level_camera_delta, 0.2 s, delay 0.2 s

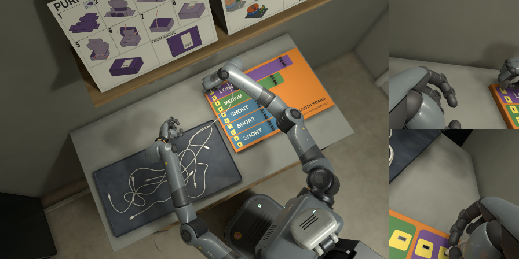R 1 1469 645, -7 100 -2, -98 -8 -19, 0, tips 16 33 108, 24 49 109, 6 44 64, -14 42 56. L -140 1389 430, 71 64 30, 52 -18 -84, 9, tips 17 -29 108, 26 -64 109, 6 -44 75, -13 -40 67. Base. Camera 1508, -5 96 29, 100 5 0

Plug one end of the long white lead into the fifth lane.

R502513501500500500501t504520490i499481485m500501500r500501500 L499501501500500500501t500500500i500500500m500500499r500500500 B500500500
